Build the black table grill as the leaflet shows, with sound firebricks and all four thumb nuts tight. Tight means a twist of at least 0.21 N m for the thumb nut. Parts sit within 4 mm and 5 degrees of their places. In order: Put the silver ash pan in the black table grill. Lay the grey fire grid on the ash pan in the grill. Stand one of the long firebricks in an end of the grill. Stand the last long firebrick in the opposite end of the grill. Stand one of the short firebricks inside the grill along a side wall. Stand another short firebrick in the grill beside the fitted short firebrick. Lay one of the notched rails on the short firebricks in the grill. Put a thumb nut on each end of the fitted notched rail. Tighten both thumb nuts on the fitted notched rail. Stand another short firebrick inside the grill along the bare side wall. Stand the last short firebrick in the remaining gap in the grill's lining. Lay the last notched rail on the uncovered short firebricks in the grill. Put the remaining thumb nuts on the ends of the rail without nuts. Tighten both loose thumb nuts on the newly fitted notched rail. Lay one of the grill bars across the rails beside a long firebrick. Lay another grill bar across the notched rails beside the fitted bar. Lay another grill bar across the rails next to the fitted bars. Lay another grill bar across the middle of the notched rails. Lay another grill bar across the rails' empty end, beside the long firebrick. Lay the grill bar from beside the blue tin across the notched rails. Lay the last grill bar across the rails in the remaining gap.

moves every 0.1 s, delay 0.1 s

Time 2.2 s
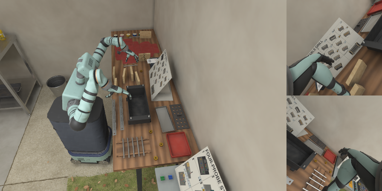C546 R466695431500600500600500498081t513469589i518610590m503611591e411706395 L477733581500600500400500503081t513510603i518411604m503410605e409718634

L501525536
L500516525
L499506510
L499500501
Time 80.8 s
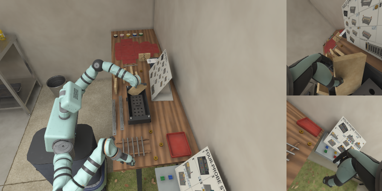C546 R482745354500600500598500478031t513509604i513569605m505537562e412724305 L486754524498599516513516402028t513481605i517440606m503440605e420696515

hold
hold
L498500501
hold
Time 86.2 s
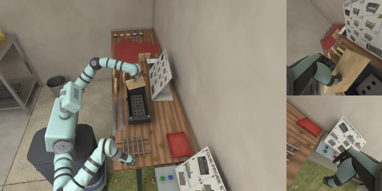C546 R482745354500600500598500478031t513509604i513569605m505537562e412724304 L483737522495600499515500401015t513475604i519448606m503447605e415692516

L481496497t502483494i498512495
L483498497t502482494i498513495m500506498
L487501498t502481493i499514494
L491502499t502478492i500516494m501507497
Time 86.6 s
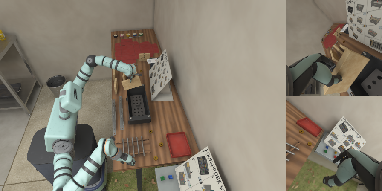C546 R482745354500600500598500478031t513509604i513569605m505537562e412724304 L476736520495600499515500401015t513475604i517448606m503447605e409689519

L495503500
L498503500t502477491i499516493
L502502500500500499500
L505501500500500498500
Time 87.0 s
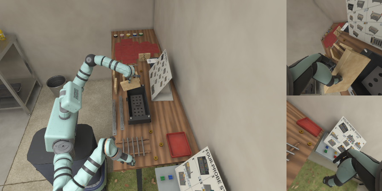C546 R482745354500600500598500478031t513509604i513569605m505537562e412724304 L474739520495600499515500401015t513475604i519448606m504447605e408689520

L506500500500500498500
L506500499500500498500
L506500499501500498500
L506500500501500497500
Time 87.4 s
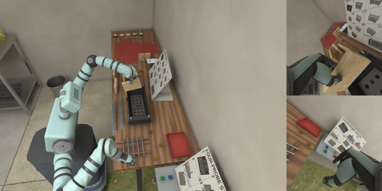C546 R482745354500600500598500478031t513509604i513569605m505537562e412724304 L477741520497600499515500401015t513475604i519449605m504447605e410690520

L506501500500500497500t504476491
L506502500e509508502
L506503500500500498500e509508502
L505503501500500497500
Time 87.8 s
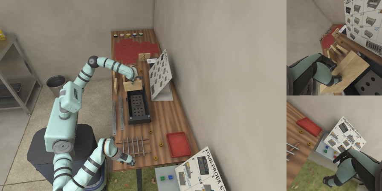C546 R482745354500600500598500478031t513509604i513569605m505537562e412723304 L480742520499600500515500401015t513475605i519449605m504447605e412692520

L502501500
hold
hold
hold
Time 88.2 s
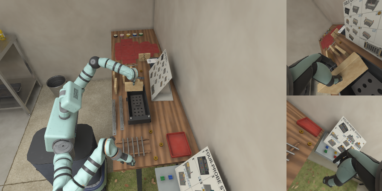C546 R482745354500600500598500478031t513509604i513569605m505537562e412723304 L482744520501600500515500401015t513475605i520449605m504447605e414693520

hold
L505498502502497502500
L511498504503495504500
L513498502503496503500
L510498501502498502500t504477491i497515494m500506498
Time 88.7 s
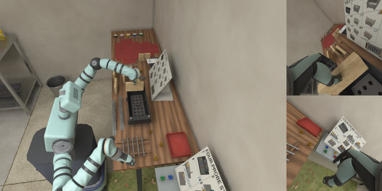C546 R481745354500600500598500478031t513509604i513569605m505537562e412723304 L485744521498600502519503402015t513475605i519449605m504447605e418694516

L504498500502500500500
L498500500
L496502501500500497500
L496503501500500497500
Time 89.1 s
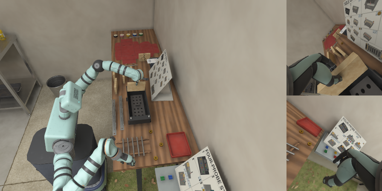C546 R482745354500600500598500478031t513509604i513569605m505537562e412723304 L488745521496600505520506402015t513475604i517448605m504447605e421696513

hold
L499498501
hold
hold
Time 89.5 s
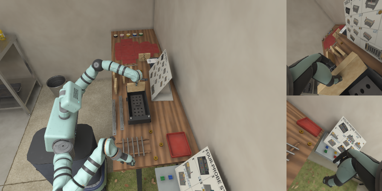C546 R482745354500600500598500478031t513509604i513569605m505537562e412723304 L487746521498600505520505402015t513475604i517448605m504447605e420695515

L496504499504503498500
L494512499508506496500
L495521501508505498500
L497528501507502500500
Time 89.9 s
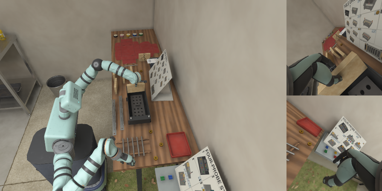C546 R482745354500600500598500478031t513509604i513569605m505537562e412723304 L486750521501599511516511402015t513475604i517448605m504447605e419695516

L499527501505500500500
L499521501
L498512500
L498506500
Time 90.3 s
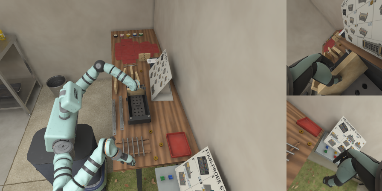C546 R482745354500600500598500478031t513509604i513569605m505537562e412723304 L486762522501598518514518403015t513475604i517448605m504447605e422699516

hold
hold
L499501503t504475490i500516494m500505499
hold
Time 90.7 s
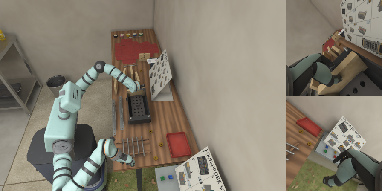C546 R481745353500600500598500478031t513509604i513569605m505537562e412723304 L486763521501598519514518403014t513475604i516448605m504448604e423699516

L499502502t503481494i500512496m500503500
Lt501493499i500504499m500501500
L499502501499500500500t500501500i500499500m500499500
L499502499500499502500t500501500i500498500m500498500
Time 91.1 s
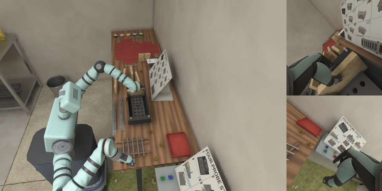C546 R481745353500600500598500478031t513509604i513569605m505537562e412723305 L486764521501598519514518403015t513476605i517449606m504448605e423700516

L500501496503499504500t500500499i500497500m500497500
L500498496508500504500t500501499i500497500m500496500
L499495498512500502500t500505499i500493499m500494500e508497474
L497494503509500501500t500504500i500494500m500493501e504496482
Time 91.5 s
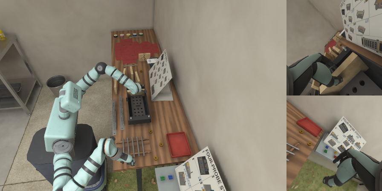C546 R482745354500600500598500479031t513509604i513569605m505537562e412723305 L486764520496597525514525404020t513478605i517446606m504446604e426700511

L497495508505501500500i501496500m500496501
L497497512
L497499513500500500500t500499500
L498499508
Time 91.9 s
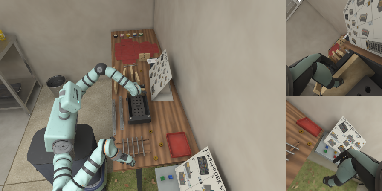C546 R481745354500600500598500478031t513509604i513569605m505537562e412723304 L486763523496594534513534407029t513482604i517440605m504440605e426698508

L499497503499500500500
L499492500496500500500
L498487499492500499500
L498481500488500498500
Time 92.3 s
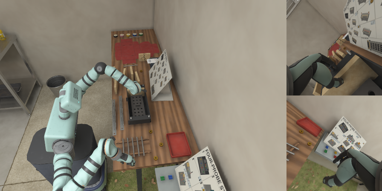C546 R482745354500600500598500478031t513509604i513569605m505537562e412723304 L486761525495595531513532406029t513482604i518440605m504440605e425698510

L498478501487500498500
L498484501491500499500
L499494501
hold
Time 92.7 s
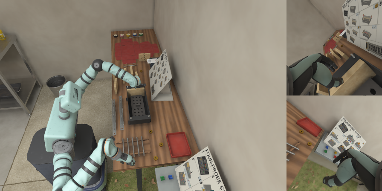C546 R481745354500600500598500478031t513509604i513569605m505537562e412723304 L485754524498599516513516402028t513481604i518440605m504440605e420695515

hold
hold
hold
L498499509499507499500t500505500i500495500m500495500e497507516
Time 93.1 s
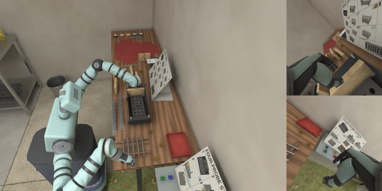C546 R482745354500600500598500478031t513509604i513569605m505537562e412723304 L486754524497599515513516402028t513481604i518440605m504440605e420695515

L499499519499514499500e490514534
L500501529498520500500e483519544
L500502536497526500500
L500502539496530500500
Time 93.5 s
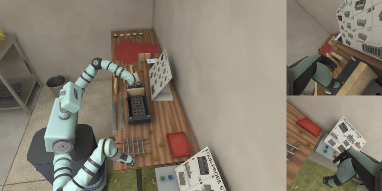C546 R482745354500600500598500478031t513509604i513569605m505537562e412724304 L486755531500599514494514401037t513485604i518436605m504436605e415700527

L500503540496532501500
L500503540497533501500
L500504540497533501500
L500505540497533502500
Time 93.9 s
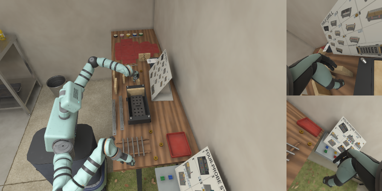C546 R481745354500600500598500478031t513509604i513569605m505537562e412724304 L487756548503600507449508414038t513486604i518436605m504435605e401711547

L501505539497533502500
L501506538497532501500
L501508536498530501500
L501509527499525501500
